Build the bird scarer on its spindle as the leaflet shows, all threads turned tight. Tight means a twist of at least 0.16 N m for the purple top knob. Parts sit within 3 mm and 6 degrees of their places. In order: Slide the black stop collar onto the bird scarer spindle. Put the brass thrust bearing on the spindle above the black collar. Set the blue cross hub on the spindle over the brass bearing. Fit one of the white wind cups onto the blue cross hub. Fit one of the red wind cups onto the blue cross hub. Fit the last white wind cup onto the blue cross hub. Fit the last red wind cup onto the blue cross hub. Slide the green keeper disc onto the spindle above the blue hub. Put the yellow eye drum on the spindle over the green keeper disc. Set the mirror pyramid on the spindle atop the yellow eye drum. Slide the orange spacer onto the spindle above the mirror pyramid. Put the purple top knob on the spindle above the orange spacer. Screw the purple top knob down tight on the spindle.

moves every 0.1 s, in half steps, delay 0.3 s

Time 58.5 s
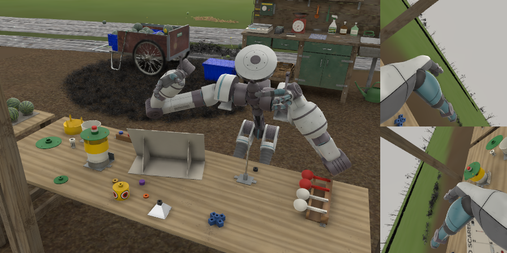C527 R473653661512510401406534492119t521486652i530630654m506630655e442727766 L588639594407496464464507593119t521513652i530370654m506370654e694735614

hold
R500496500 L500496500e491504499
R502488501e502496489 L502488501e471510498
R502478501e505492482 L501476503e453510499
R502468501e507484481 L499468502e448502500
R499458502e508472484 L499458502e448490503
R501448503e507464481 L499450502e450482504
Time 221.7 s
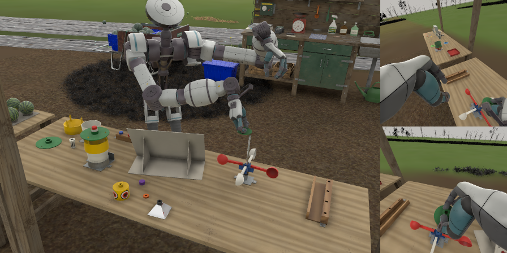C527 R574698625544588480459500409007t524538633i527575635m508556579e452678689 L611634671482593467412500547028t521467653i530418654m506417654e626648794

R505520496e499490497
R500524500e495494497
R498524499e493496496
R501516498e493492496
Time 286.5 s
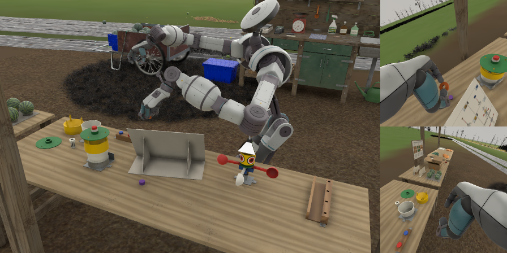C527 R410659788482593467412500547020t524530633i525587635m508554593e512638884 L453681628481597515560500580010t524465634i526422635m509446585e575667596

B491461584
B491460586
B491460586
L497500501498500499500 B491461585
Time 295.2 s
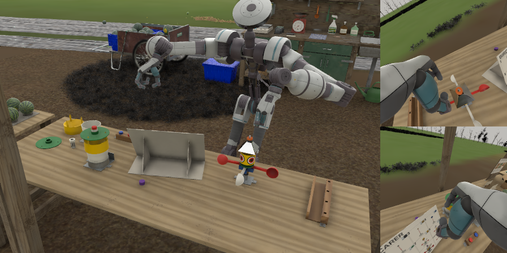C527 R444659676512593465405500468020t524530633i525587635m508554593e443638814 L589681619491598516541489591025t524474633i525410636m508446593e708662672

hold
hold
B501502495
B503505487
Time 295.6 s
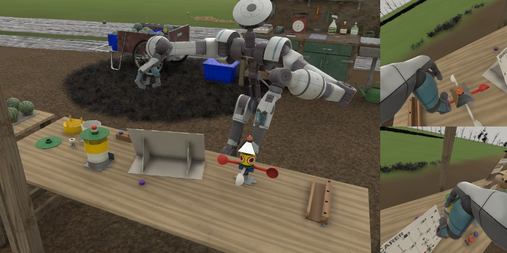C527 R445659676512593465405500468020t524530633i525587635m508554593e443638814 L589682619491598516541489591025t524474633i525410636m508446593e708662672

B506508476
B508511466
B510515457
B512518449
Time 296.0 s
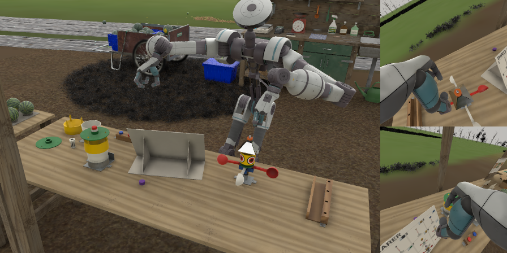C527 R442659679511593464405500470020t524530633i525587635m508554593e443638815 L586681619491598517543489590025t524474633i525410636m508446593e706662670

B514520441
B516522434
B517524427
B519526422
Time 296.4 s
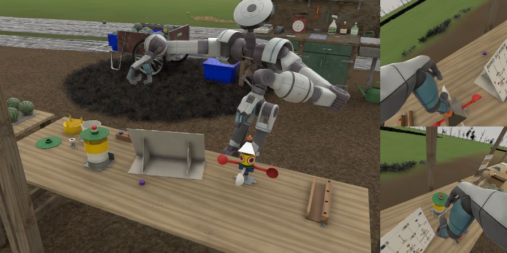C527 R429659694506593463402500482020t524530633i525587635m508554593e447638828 L563681616493598518554489584025t524474633i525410636m508446593e691662653

B520527419
B521528416
B521528415
B521528414
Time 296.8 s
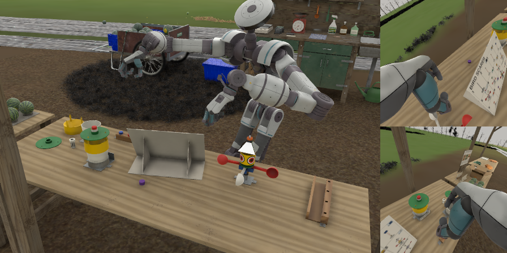C527 R412659723499593463400500503020t524530633i525587635m508554593e457638849 L527681618497598519570488570025t524474633i525410636m508446593e661662629

B521528415
B520527417
B520526420
B518525425
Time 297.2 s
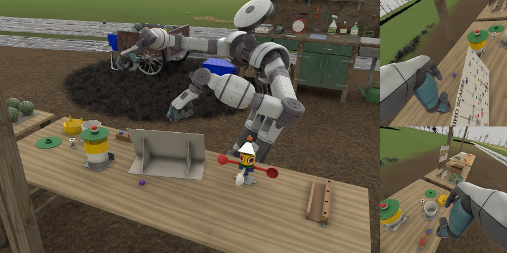C527 R400659760490593464404500527020t524530633i525587635m508554593e474638871 L486682630502598519585488551025t524474633i525410636m508446593e619662608

B517523430
B515521437
B513518444
B511516453
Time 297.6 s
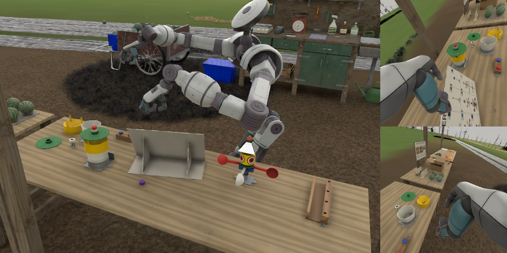C527 R397659796482593467412500548020t524530633i525587635m508554593e495638888 L452682650506598518594488531025t524474633i525410636m508446593e576662599

B509513462
B507510471
B504507481
B502503491
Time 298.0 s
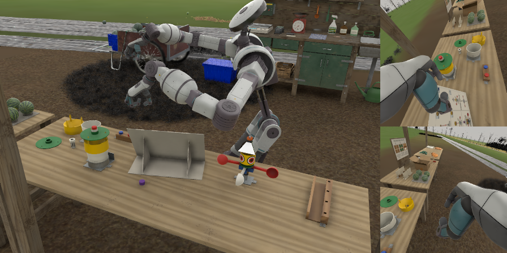C527 R399659820477593470421500561020t524530633i525587635m508554593e512638897 L432682668509598517598488516025t524474633i525410636m508446593e544662598

hold
hold
hold
hold
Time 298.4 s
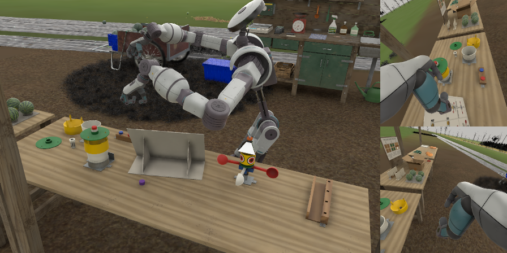C527 R401659827476593471424500565020t524530633i525587635m508554593e518638899 L426682674510598516599488512025t524474633i525410636m508446593e532662599

hold
L496498488t501499500i500501499
L494492472500502500500i500502499m500500499
L489486446499506502500t500497500i500504499m500500497
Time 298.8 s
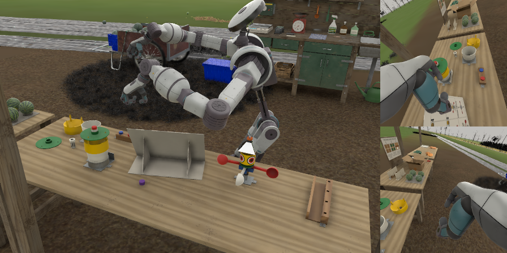C527 R401659828476593472424500565020t524530633i525587635m508554593e518638900 L426682674509598516599489512025t524474633i525410636m508446593e532662599

L485486419496510502500t500499500i500500501m500499500
L485500393496514502500i500499500m500500501
L492520379496516502500
L503546376497518505500i500499500
